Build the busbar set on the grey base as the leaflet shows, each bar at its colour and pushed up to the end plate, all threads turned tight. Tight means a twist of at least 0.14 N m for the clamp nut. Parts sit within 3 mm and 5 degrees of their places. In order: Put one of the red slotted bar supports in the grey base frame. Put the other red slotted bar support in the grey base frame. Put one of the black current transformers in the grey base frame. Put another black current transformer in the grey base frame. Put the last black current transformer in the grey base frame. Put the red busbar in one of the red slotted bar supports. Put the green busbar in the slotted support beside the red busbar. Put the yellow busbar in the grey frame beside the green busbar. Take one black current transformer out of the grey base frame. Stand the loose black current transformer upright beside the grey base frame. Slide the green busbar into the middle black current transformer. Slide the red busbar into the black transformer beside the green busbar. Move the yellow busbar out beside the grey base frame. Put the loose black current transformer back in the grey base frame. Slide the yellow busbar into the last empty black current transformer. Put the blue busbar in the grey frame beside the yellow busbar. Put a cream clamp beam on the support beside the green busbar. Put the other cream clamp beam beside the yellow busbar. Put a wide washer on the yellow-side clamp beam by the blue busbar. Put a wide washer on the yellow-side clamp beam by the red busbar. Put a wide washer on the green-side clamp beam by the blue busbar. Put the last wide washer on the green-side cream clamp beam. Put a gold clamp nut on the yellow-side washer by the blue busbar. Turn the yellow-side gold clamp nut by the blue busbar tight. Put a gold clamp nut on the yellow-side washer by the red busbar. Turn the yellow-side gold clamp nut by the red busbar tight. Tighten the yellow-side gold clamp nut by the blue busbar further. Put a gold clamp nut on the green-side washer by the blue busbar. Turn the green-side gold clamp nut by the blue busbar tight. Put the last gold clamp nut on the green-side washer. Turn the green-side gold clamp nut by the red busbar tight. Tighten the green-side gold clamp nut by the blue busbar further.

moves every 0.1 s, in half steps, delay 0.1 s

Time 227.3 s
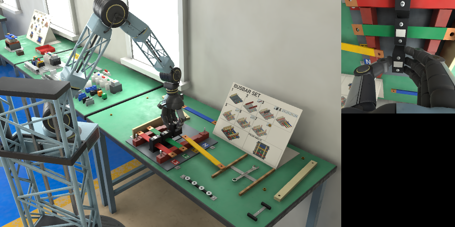C530 R500744644507599492436510576024t500476674i530524677m500524677r470524677e439585604

R500508500502498502500
R498518500507498505500
R500520500
R500516500
R498510502
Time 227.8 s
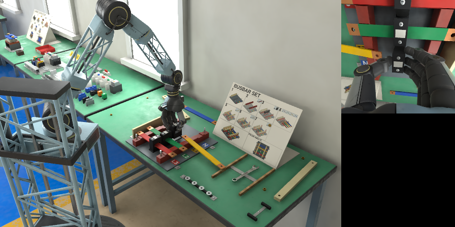C530 R500748643504600495435507576024t500476674i530524677m500524677r470524677e442587603

R498508500
R500506500
R500506500
R500506500
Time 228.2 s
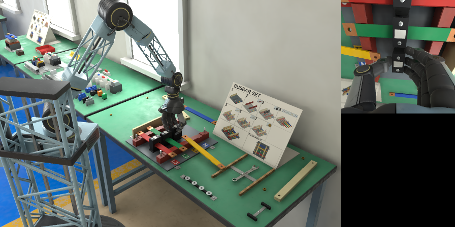C530 R499750644504600495435507576024t500476674i530524677m500524677r470524677e443588604

R500506500t500518494i500487496m500487496
R500504500
hold
hold
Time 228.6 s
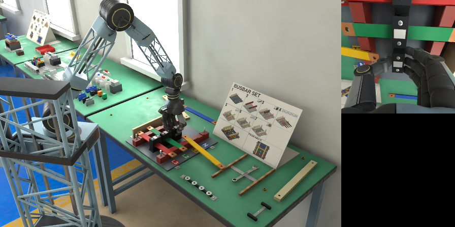C530 R499751644504600495435507576024t500476674i530523677m500524677r470523677e444589604

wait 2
Rt500510497i500494498m500494498r500494498
Rt500501500i500499500m500499500r500499500
R500498500t500499500i500501500m500501500r500501500
hold
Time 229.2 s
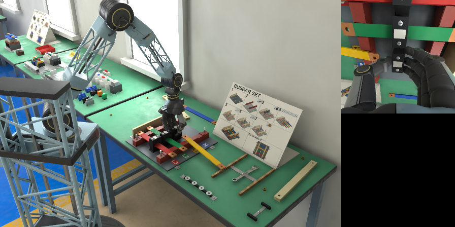C530 R499751644504600495435507576027t500474675i530524678m500525678r470524677e444589604

R500498500t500500499i500501500m500501500r500501500
R500496500t500499500i500501500m500501500r500501500
Rt500495500i500505500m500505500r500505500
Rt500492500i500507500m500506500r500507500
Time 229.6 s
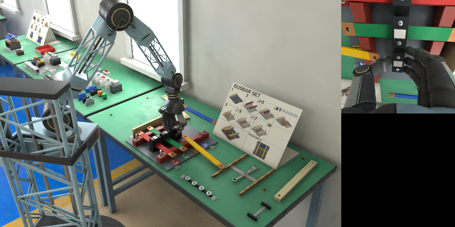C530 R499751644504600495435507576031t500472675i530527678m500527678r470527678e444588604

hold
Rt500496500m500503500
R498496500t500498501
R498480500
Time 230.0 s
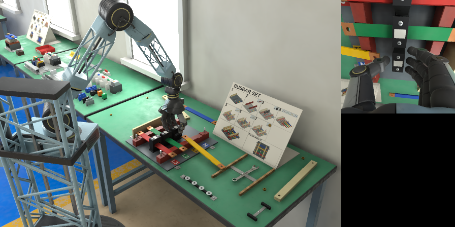C530 R499750644504600495435507576043t500466675i530532678m500532678r470532678e443588604

R500460498500502500500
R505446493500506500500
R512446486500514500500
R526464468500532502500
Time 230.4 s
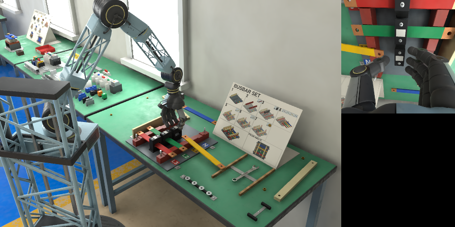C530 R500742643505600495437507578043t500465676i530532678m500532678r470532678e439585602

R538484453502550504500
R547500445502558504500
R549504441500562502500
R549506441500562502500
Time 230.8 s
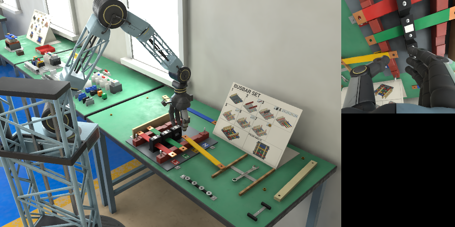C530 R508739633501600495470505595044t500465676i530532678m500532678r470533678e439584598

R549506441502562502500
R549506439502562502500
R549506439502562502500
R549506441500562502500
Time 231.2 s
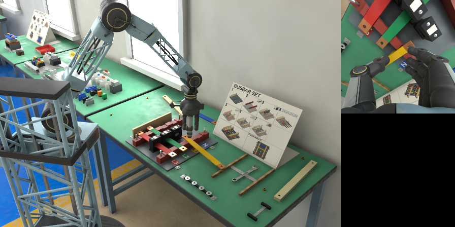C530 R519740620497600498516503599044t500465676i530532678m500532678r470533678e444587596

R549506439500562502500
R549506441502562502500
R547506441502562502500e528520480
R543512446500556502500
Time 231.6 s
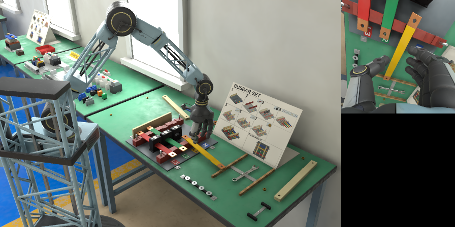C530 R530741605494600501564502577044t500465676i530532678m500532678r470533678e451592592

R536518455500546500500
R521526475500528500500
R509528489500512500500
R502520498
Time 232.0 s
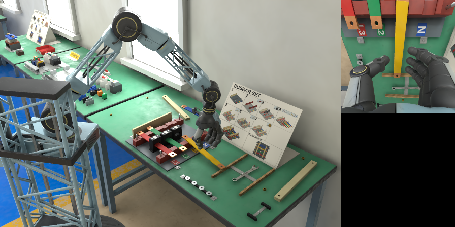C530 R535746599494600503580503560044t500465676i530532678m500532678r470533678e457597591

hold
hold
hold
hold
hold
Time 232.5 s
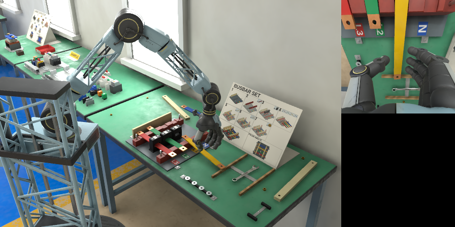C530 R536747599494600503580503560044t500465676i530532678m500532678r470533678e457597591

hold
R500516500498500502500
R500532502495498507500
R500542502495498507500
R500542502t500502500i500498500m500499500r500499500
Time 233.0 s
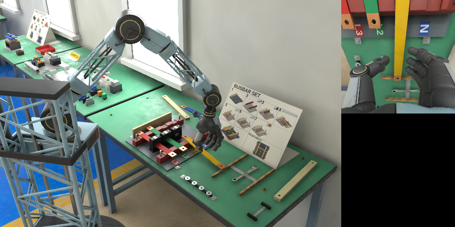C530 R536752599491600501579506560044t500465676i530532678m500532678r470533678e461601593

R498534498498500500500t500505500i500495500m500495500r500496500
R500528498t500509500i500492500m500492500r500492500
R500516500t500511500i500490500m500490500r500490500
Rt500510500i500490500m500490500r500489500
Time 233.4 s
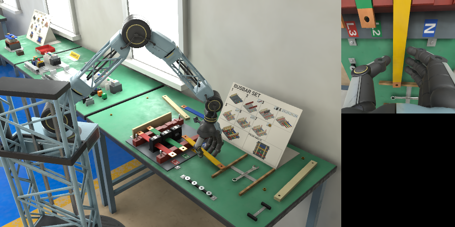C530 R535759599490600500579508560032t500471676i530527678m500527678r470527678e464605594

Rt500505498i500498499m500498499r500499499
Rt500513495i500494498m500495498r500496498
Rt500522490i500490496m500490496r500491496
Rt500522490i500488496m500488496r500489497
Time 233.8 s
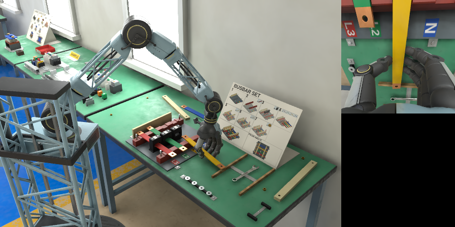C530 R536759599491600500579508560026t500475676i530524678m500524678r470524677e464605594

Rt500523490i500486495m500486495r500487496
Rt500522491m500486496
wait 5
R500496500
hold
hold
hold
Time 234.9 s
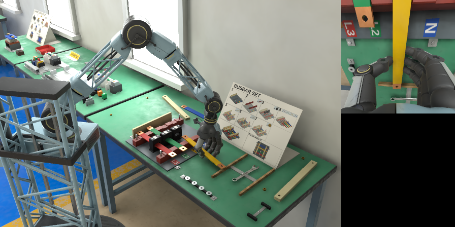C530 R536759599491600500579508560024t500476675i530523678m500524678r470524677e464605594

R498484500
R498472502
R497466504501498496500
R495468509503496492500
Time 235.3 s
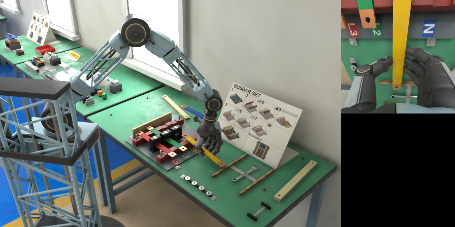C530 R535755599492600500579506561024t500476675i530523678m500524678r470524677e462602594

R494466513502494484500
R492470517503492479500
R492488517502494484500
R495506511501496490500
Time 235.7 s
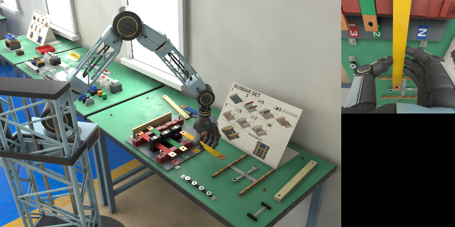C530 R534750602504600501577497564024t500476675i530523678m500523678r470524677e455596594

R499510506501498496500
hold
hold
hold
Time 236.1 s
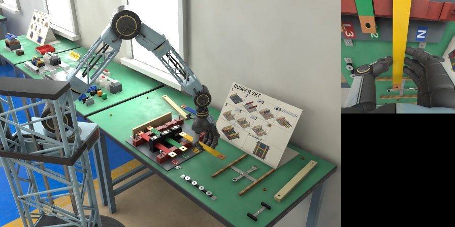C530 R534752603507600501576494565024t500476675i530523678m500523678r470524677e454595595

hold
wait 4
R500498500
hold
R498498500
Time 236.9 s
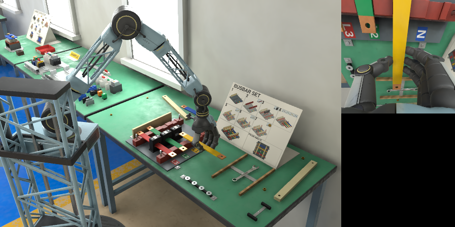C530 R534752603507600501576494565024t500476675i530523678m500523678r470524677e455595595

hold
hold
R497506504
R491514511
R486516516
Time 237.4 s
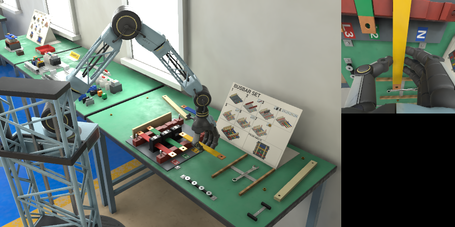C530 R534754604507600501576494565024t500476675i530523678m500523678r470524677e455596595

R482512518
R477506525
R472500532
R470496534
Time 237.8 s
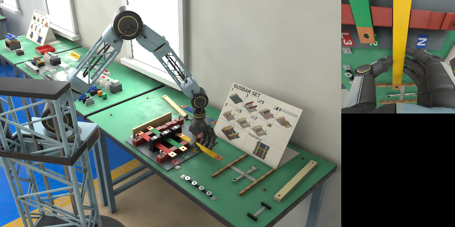C530 R530756609507600501576494565024t500476675i530523678m500523678r470524677e454596599

R473496528
R481498521
R489498511
hold
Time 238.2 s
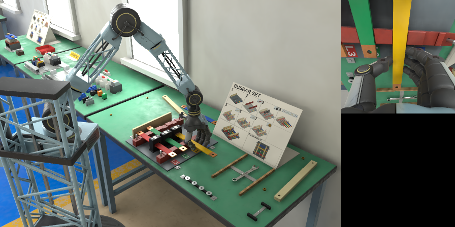C530 R525757614507600501576494565024t500476675i530523678m500523678r470524677e452595602

R498496502
hold
hold
R500500500500500500500t500516494i500490496m500489496r500491497
Rt500506498i500496499m500496499r500497499
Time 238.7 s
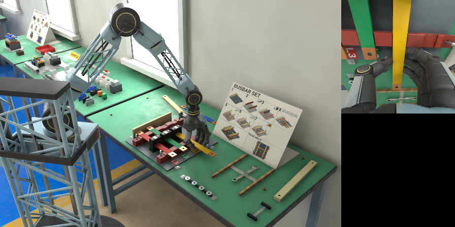C530 R525757615507600501576494565024t500476675i530523678m500523678r470524677e452594602

Rt500499500i500501500m500501500r500501500
hold
Ri500501500m500501500r500501500
Rt500500499i500501500m500501500r500501500
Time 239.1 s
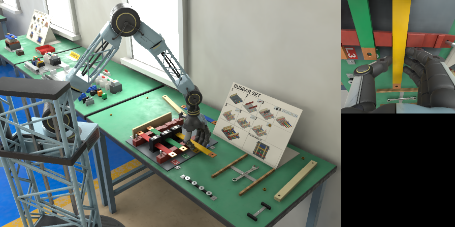C530 R525757615507600501576494565028t500474676i530524678m500525678r470525677e452595602

Rt500498500i500504500m500503500r500503500
Rt500497500i500504500m500503500r500503500
Ri500504500r500502500
Rt500499500i500503500r500499500
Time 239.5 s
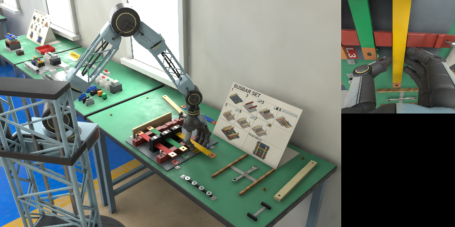C530 R525757615507600501576494565033t500471675i530528678m500528678r470528678e452595602

Ri500503500r500499500
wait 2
R514502484504500503500t500496500i500504500m500503500r500503500
R526502468507500507500t500495500i500505500m500504500r500505500
R531502462509500509500t500495500i500503500
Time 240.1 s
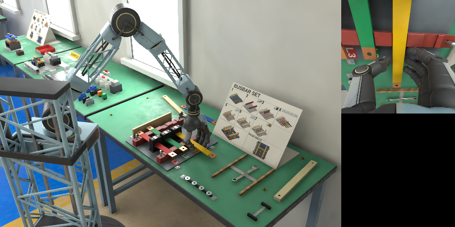C530 R525757614506600502576494565035t500471675i530531678m500529678r470528678e453595600

R524502471507500507500m500502500
R514502484504500503500i500499500
hold
R500500500
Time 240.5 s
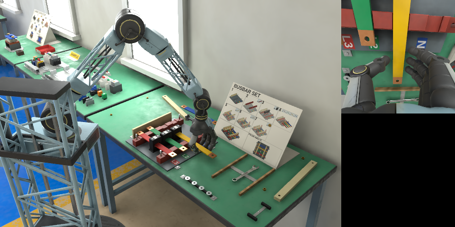C530 R531757608501600507576495565043t500466675i530534678m500532678r470532678e458598592

hold
hold
R502500498
Rt500501500i500499500m500498499r500499500
R502500498t500504500i500495500m500494499r500496500
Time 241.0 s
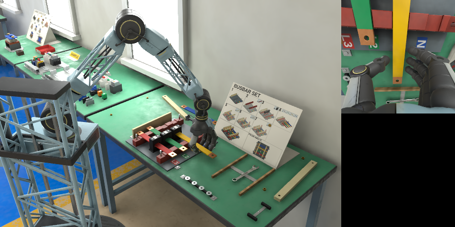C530 R531757607501600507576494565043t500466675i530533678m500532678r470532678e458598592

Rt500508500i500492500m500491500r500492500
Rt500510500i500490500m500489500r500490500
Rt500501500i500499500m500501500r500500501
Rt500507498i500497499m500498499r500498499
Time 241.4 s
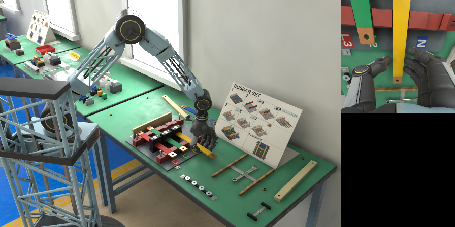C530 R531757607501600507576494565029t500472675i530526678m500524678r470525678e458598591

Rt500516494i500494497m500493497r500494497
Rt500524490i500487496m500486496r500487496
Rt500522492
hold
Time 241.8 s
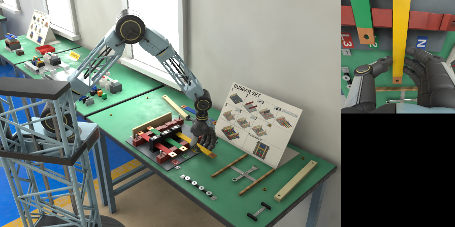C530 R531757607501600507576494565024t500476674i530523677m500523677r470524677e458599591

Rt500521492
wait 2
R493496507496500497500
R488492514493502495500
R481492521493502495500
R481496521
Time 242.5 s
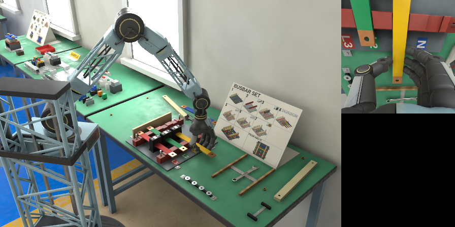C530 R530757608503600505576495564024t500476675i530523677m500523677r470524677e457597594

R477500523498500498500
R479498523
R486498516
hold
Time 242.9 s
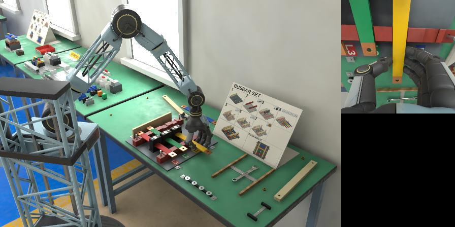C530 R525756613505600503576494564024t500476675i530523677m500523677r470524677e453595600

hold
Rt500516494i500491497m500491497r500491497
Rt500505498i500497499m500497499r500497499
Rt500499500i500501500m500501500r500501500
hold
